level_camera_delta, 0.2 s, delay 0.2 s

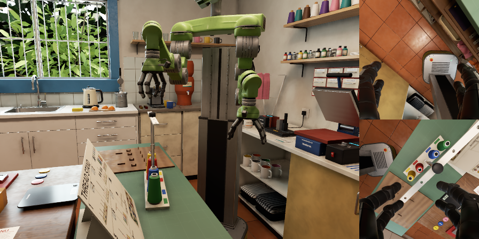R -113 84 1021, 0 100 -1, -55 -1 -84, 60, tips 18 -38 147, 18 38 146, -18 38 146, -18 -38 146. L 302 277 1040, 0 100 0, -88 0 48, 126, tips 18 74 147, 18 -74 147, -18 -74 147, -18 74 147. Base. Camera 484, 0 18 98, 100 -1 0

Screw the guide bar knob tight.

R501498507502500500501t500500500i500500500m500499500r500500500 L499500499 B500500500
